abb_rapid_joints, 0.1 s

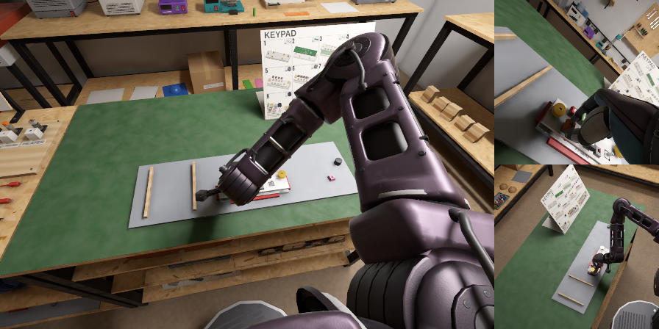R joints 101 33 -135 132 34 -80 133, 429 -128 56, 5 -2 -100, 95 -31 5, 5, tips 12 25 105, 14 49 106, 6 38 55, -8 35 49, -18 35 44. Torso joints 724. Base. Head -24 52. Camera 120 -32 559, 57 -25 -78, -40 -92 0
MoveAbsJ [101.1,33.4,-135.1,131.6,34.4,-79.6,132.8], vmax, fine, tool0;
g_MoveTo 5.4;
Set_thumb [12.0,25.2,105.0];
Set_index [14.2,48.8,105.6];
Set_middle [5.6,37.6,54.5];
Set_ring [-8.4,34.5,48.6];
Set_little [-18.2,34.8,44.1];
Set_torso [724.0];
Set_base [0.0,0.0,0.0];
Set_head [-23.6,51.6];

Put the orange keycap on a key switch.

MoveAbsJ [100.8,33.4,-135.1,131.5,34.5,-79.9,133.2], vmax, fine, tool0;
g_MoveTo 0.0;
Set_thumb [15.0,37.2,102.0];
Set_index [15.2,36.8,101.6];
Set_middle [5.5,37.6,54.5];
Set_ring [-8.4,35.5,48.6];
Set_little [-17.8,34.1,44.5];
Set_head [-23.5,51.6];
